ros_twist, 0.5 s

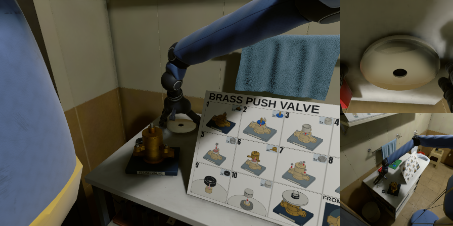R 886 11 821, 45 3 -89, -1 100 3, 152, tips 0 -93 175, 15 94 177, -15 87 178. Camera 69 -281 1276, 84 36 -42, 37 -93 -4

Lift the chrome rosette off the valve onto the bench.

twist: {linear: {x: -0.002, y: 0.002, z: 0.013}, angular: {x: 0.00, y: 0.00, z: 0.00}}
gripper: {position: 0.134}
thumb: {thumb_x: 0.000, thumb_y: 0.027, thumb_z: 0.008}
index: {index_x: 0.000, index_y: -0.011, index_z: 0.006}
middle: {middle_x: 0.000, middle_y: -0.018, middle_z: 0.006}
